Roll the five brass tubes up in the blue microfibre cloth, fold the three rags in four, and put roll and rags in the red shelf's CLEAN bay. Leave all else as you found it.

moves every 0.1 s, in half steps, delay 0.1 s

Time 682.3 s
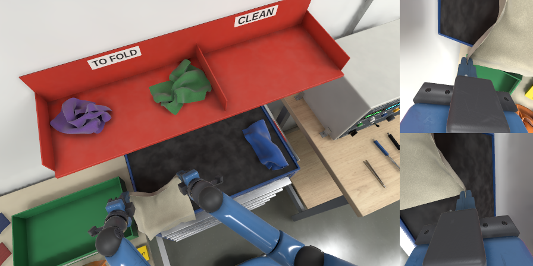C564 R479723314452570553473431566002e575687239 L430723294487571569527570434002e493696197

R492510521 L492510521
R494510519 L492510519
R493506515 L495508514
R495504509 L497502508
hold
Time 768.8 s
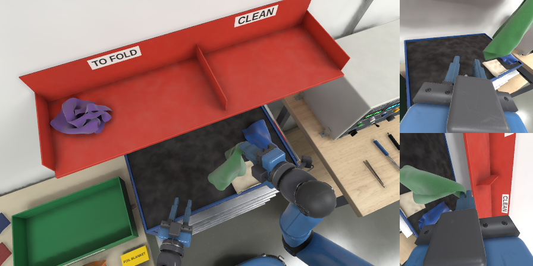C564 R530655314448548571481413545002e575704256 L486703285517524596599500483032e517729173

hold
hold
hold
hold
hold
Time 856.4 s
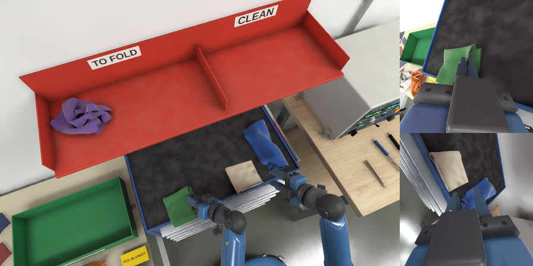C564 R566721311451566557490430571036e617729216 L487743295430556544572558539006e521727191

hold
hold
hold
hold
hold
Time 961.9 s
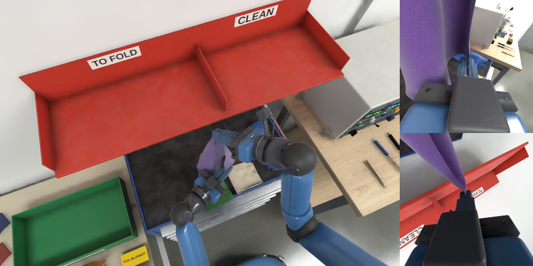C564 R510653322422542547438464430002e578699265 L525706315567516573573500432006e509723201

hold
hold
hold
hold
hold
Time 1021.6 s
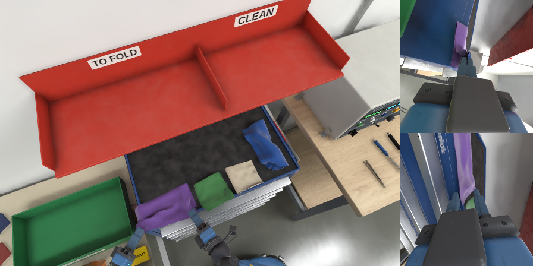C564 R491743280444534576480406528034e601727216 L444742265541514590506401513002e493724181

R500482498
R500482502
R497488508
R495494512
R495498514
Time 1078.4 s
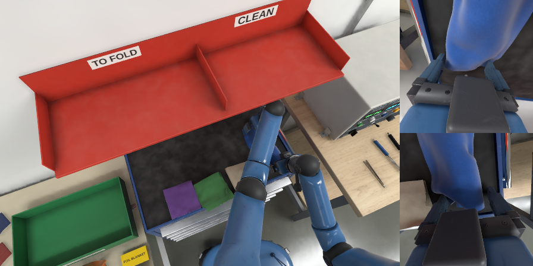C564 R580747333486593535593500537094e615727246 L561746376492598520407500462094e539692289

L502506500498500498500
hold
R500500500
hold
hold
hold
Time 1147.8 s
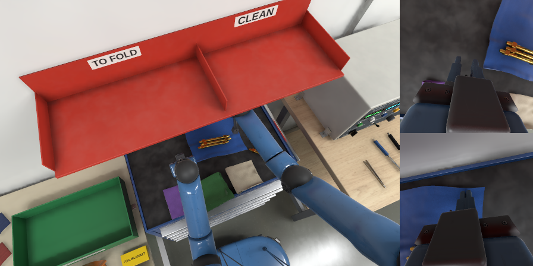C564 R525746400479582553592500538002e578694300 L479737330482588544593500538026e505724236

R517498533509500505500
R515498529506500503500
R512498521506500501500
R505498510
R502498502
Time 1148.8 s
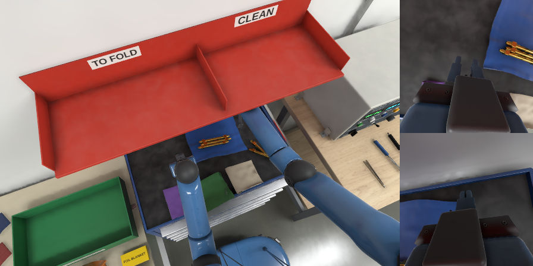C564 R529745409476577559592500538002e581692304 L479738330483588544593500537026e505724236

R512486495 L508500503493520509500
R514484495502500502500 L512500503491524511500
R514482495 L514500501491526511500
R513482493502500500500 L512500503493526511500
R513482491504500500500 L510500503493526511500
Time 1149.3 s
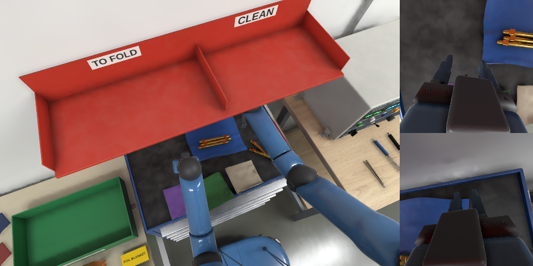C564 R533741408475576560592500538026e583697301 L482738330484590541598510516062e506723238

R517484486 L510500503491528511500
R524488474500498500500 L513500509491528511500
R530490459498492500500 L515500513493528509500
R538492448496490498500 L517498515493528507500
R543492442494488499500 L518498517493528507500
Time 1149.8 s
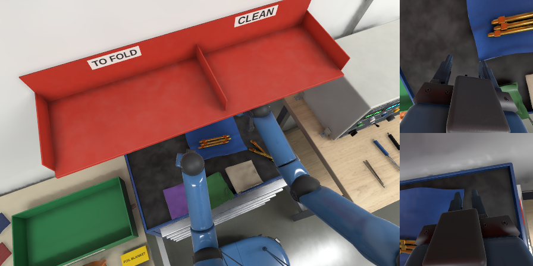C564 R539737400473575560591500542026e588705295 L485738333486591538597520488062e506722241

R543494438494488497500 L518498517493526507500
R543494438494488497500 L518500517493528507500
R543494438494488497500 L518500517493528507500
R541494438494488497500 L517500515492528505500
R539494440496488496500 L518498517494528505500
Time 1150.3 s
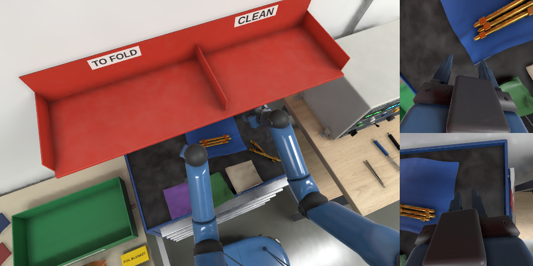C564 R551735383469579552586500552026e597715283 L490738338490593534589524461062e506719246

R537496440494486497500 L518500518494528505500
R533498443494482497500 L520500520492528503500
R529498447493480495500 L522500520492528501500
R523498448493480495500 L524502520494530501500
R523498448493482495500 L524502520494530499500
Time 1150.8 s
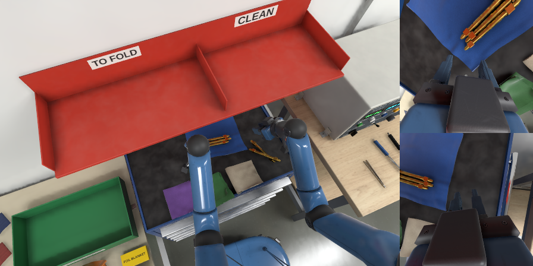C564 R560734367464583543577500564026e603721274 L495738343496595530574523437062e506716253

R523500448493482495500 L522500520494528499500
R523498448493480495500 L522500518494528501500
R525498448493480495500 L522502518494530501500
R525500448493480493500 L522502520492528499500
R524502452493480493500 L524502520492528499500
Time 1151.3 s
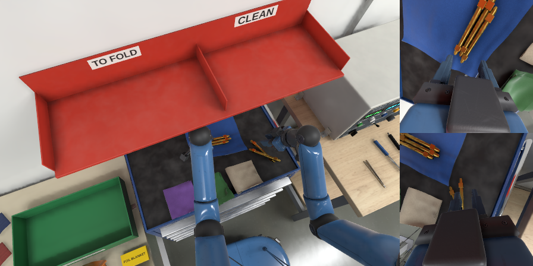C564 R567734352462587532564500577026e607724268 L502739349504597523553518417062e507711260

R524504454493482495500 L522502518494528497500
R522506456495482494500 L522504518494528497500
R522506458495484492500 L520504516494528497500
R519506466495486492500 L515502513494524497500
R514504475498490496500 L513500509496516498500
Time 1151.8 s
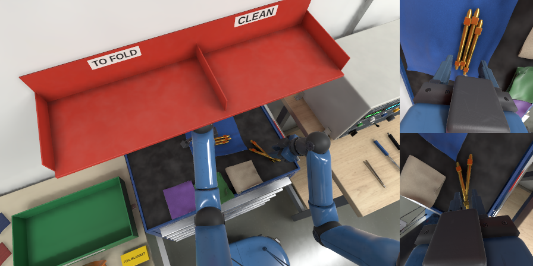C564 R574735340463591521550500587026e610726263 L508740354512598514529510405062e507704268

R507502485498494498500 L507500505498508498500
hold
hold
hold
R500504500 L504504500
R502506500 L508506501
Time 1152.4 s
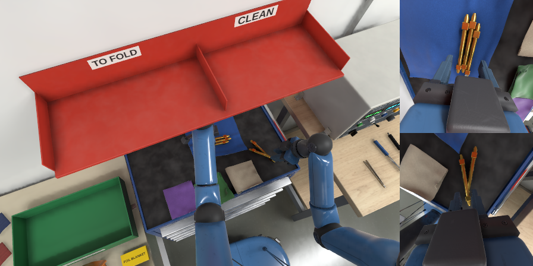C564 R575736337464591519546500589026e610726261 L509740355514598512524508403062e507702271

R504510500 L512510503498500500500
R504512498500502500500 L514512503
R504512498 L514512503498500500500
R504510500 L514510505498500498500
R504510500 L510508503
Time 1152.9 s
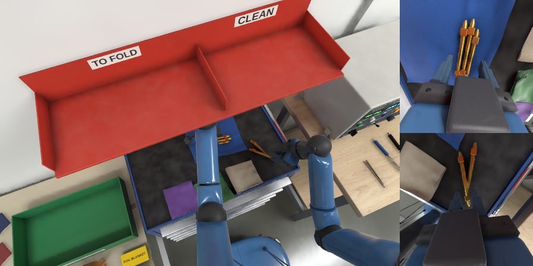C564 R576739337464591519547500588026e611727259 L512743356514598510524507403062e508701271

R502508498 L508506501
R502504498
hold
L500500500
hold
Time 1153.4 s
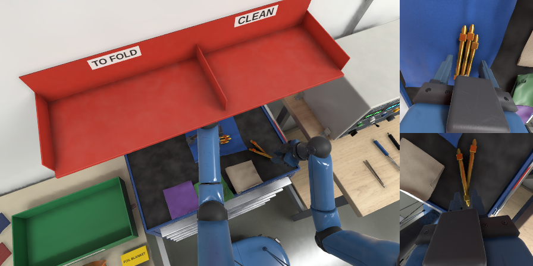C564 R576740337464591519547500588026e611727258 L514745356515598510524506403062e509701272

hold
R500504500
R500508500
R500510500
R500510500500498500500
R500510498
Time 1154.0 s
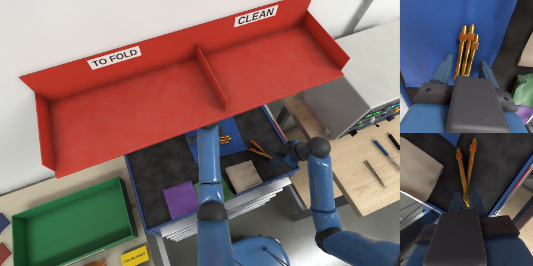C564 R576742337464591519547500588026e611727257 L514745356515598510524506403062e509701272

hold
R500500500
hold
hold
R500500500500500500474
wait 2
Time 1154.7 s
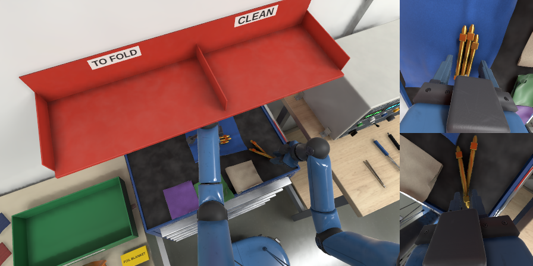C564 R576743337464591519546500589026e611727257 L514745356515598510524506403062e509701272

hold
hold
hold
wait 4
R500494500502500504500
R502488500507502509500
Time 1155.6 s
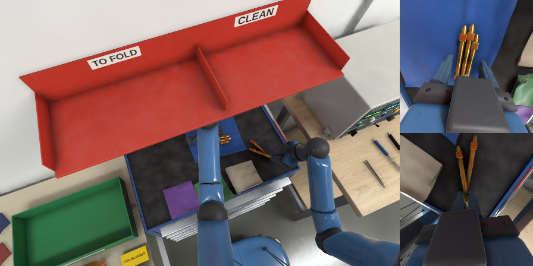C564 R576743337463591519546500589013e611727257 L514745356515598510524506403062e509701272

R502488502507506513500
R502490504507510513500
R505494508507516509500
R505500510505522506500
R505502512502524504500
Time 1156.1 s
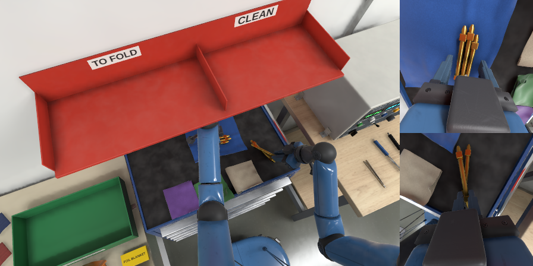C564 R577741339457586529555500583013e613728253 L514745356515598510524506403062e509701272

R505502512502524504500
R505506512502520502500
R505508512502516502500
R505512512502512502500
R503516512500508500500
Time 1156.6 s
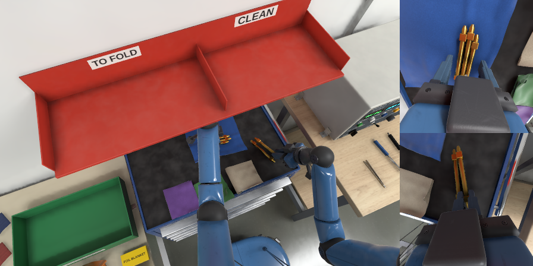C564 R579743342461584538570500571013e613729249 L514745356515598510524506403062e509701272

R503514510500506500500
R501508508500504500500
hold
R500500500
hold
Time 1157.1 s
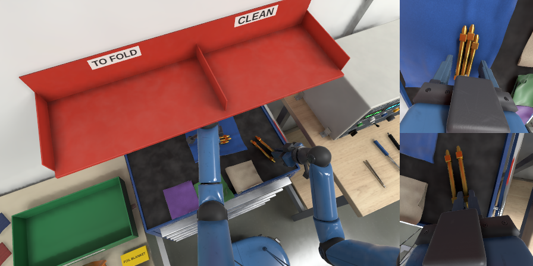C564 R579746344463584539573500569013e613729249 L514745356515598510524506403062e509701272

hold
R500502500
R502504500
R502504500
R500504500
hold
R500500500
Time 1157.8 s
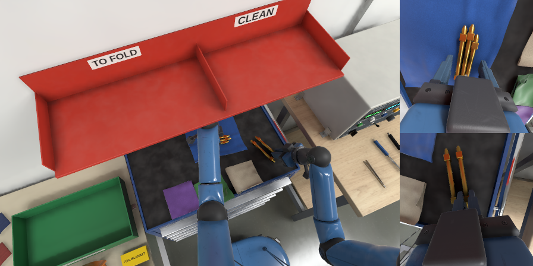C564 R579747344463584539573500569013e613729249 L514745356515598510524506403062e509701272

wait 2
R500500500502500500515
R500500500502500500506
hold
R500498498
hold
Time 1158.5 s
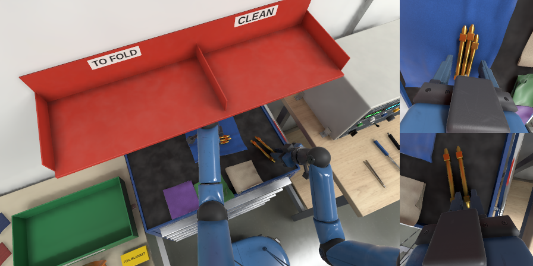C564 R579747344463584540573499569028e613729248 L514745356515598510524506403062e509701272

hold
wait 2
R500492500496500498500
R498484502494500497500
R496480504495500494500
R496482502495500494500
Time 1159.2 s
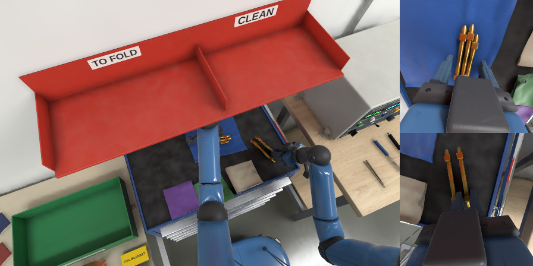C564 R579745344464585538573500569019e613728251 L514745356515598510524506403062e509701272

R498488502
hold
hold
hold
R494500501498500498535 L500500500498500500500
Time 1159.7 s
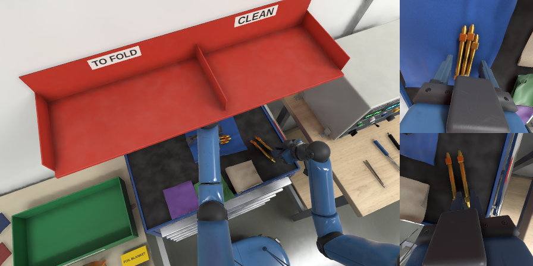C564 R579743345466587536573500569019e612728254 L514745356515598510524506403062e509701272

R488502503493500495500
R485502507491500493500 L500500500496500498500
R479500510489500491500 L500502500
R479500510489500489500 L500502500496500498500
R479500508489500491500 L500502498496502498500
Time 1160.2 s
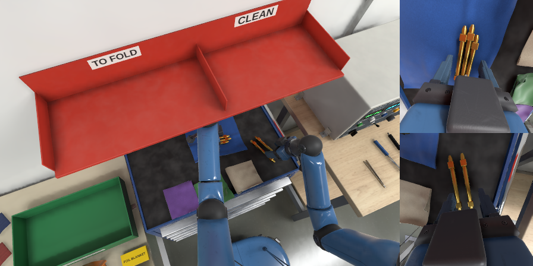C564 R574743347472591530573500569054e610727260 L514745356515599507524503403062e509699273

R479500508489500491500 L500502498
R481500508489500489500 L500502500498500498500
R485502507491500491500 L500502500
R489504507493500495500 L500502500498500500500
R492506505496500496500 L500504498
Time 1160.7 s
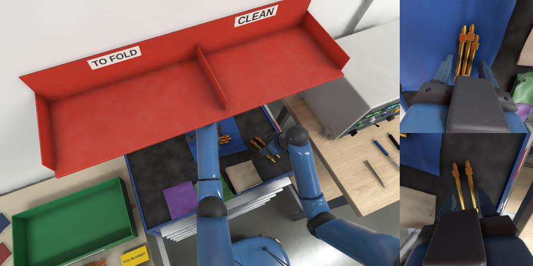C564 R569744349480596521573500568054e605723269 L514746356517598504523500403062e508698274

R496506502496500496500 L500504498
R498504502496500496500
R498502502 L500502500
hold
hold
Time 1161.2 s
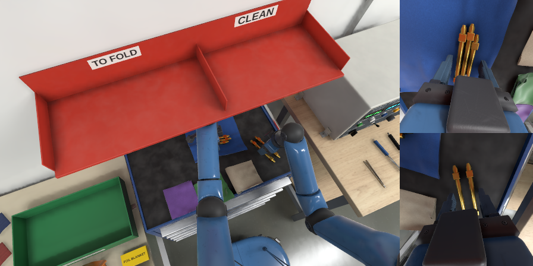C564 R568745350483597518573500568054e603722272 L514747356517599504523500403062e508698275

hold
hold
L502502500
hold
L500502500
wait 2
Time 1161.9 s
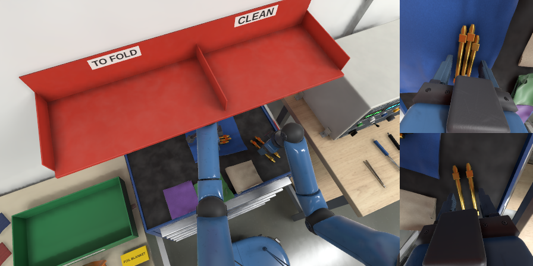C564 R568745350483597518573500568054e603722272 L514748356517599504523500403062e509697275

L500500498
L502502496500498500500
L503504492
L503502490
L503502490500498500500
L503504490
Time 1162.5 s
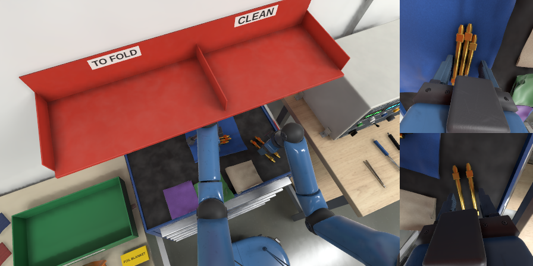C564 R568745350483597518573500568054e603722272 L514748355516599504524500403062e509699273

R500500500 L503504490
L505504490498498500500
L505504490
L503504490
L503504490500498498500
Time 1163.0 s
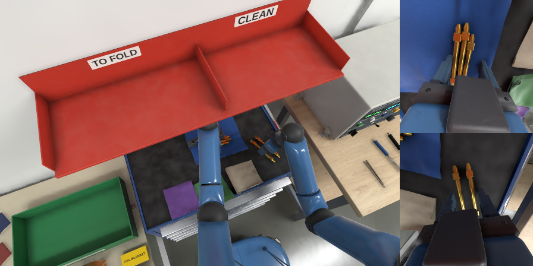C564 R568745350483597518573500568054e603722272 L515748353516599504526500403062e509701271

L505506490
L503506490
L503506490498498500500
R500500500 L503506490
L505506488500498500500
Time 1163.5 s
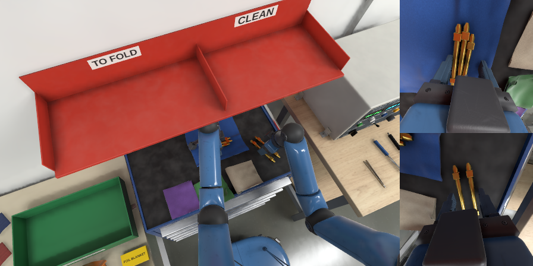C564 R568745350483597518573500568054e603722272 L516748350516599505528500404062e510703269

L505506488
hold
hold
hold
R500502500500500498500 L500502500
R498506500 L500496500
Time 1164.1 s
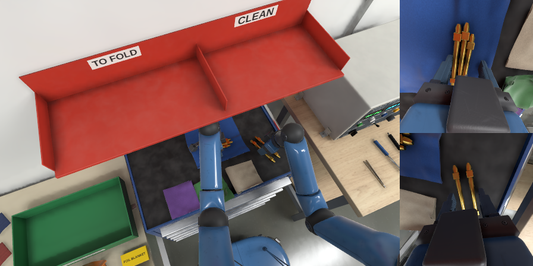C564 R568745350483597518573500568054e603722271 L516748349516599505528500404062e510705268

R498506500 L500494504
R498506500 L501494506500500498500
R500506498 L501496508
R500506498 L499498508
R500504500 L499498508
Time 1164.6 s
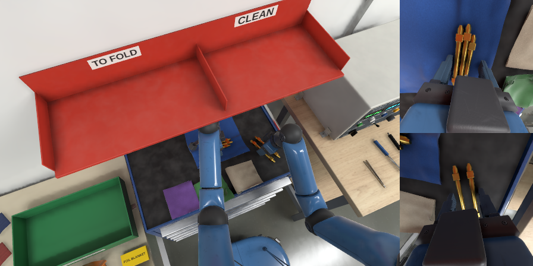C564 R568747350484597518573500568054e603723271 L516747350517598505528499404062e510704269

R500504500 L499500506
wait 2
L500498500
hold
R500498498500500500497 L500498500500500500497
hold
